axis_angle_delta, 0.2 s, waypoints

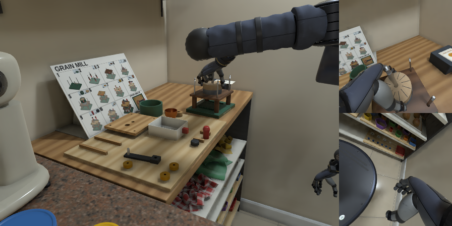R 96 -290 488, -37 0 -93, 93 0 -37, 60, tips 15 9 125, 21 84 126, 4 85 125, -12 85 122, -28 87 109. L 567 68 1032, 12 -34 -93, -94 -34 0, 85, tips 14 2 124, 24 -98 126, 6 -99 126, -10 -43 56, -22 -42 51. Camera -155 956 1308, 71 -61 -35, -65 -76 -1

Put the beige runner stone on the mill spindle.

right position: 0.0 0.0 0.0; gripper: 6.0; thumb: 0.0 0.0 0.0; index: 0.0 -0.1 0.0; middle: 0.0 -0.1 0.0; ring: 0.0 0.0 0.0; little: 0.0 0.0 0.0
left position: -0.1 0.0 0.1; gripper: 8.9; thumb: 0.1 0.2 0.0; index: 0.0 -0.3 -0.1; middle: 0.0 -0.4 0.0; ring: 0.0 0.0 0.0; little: 0.0 0.0 0.0
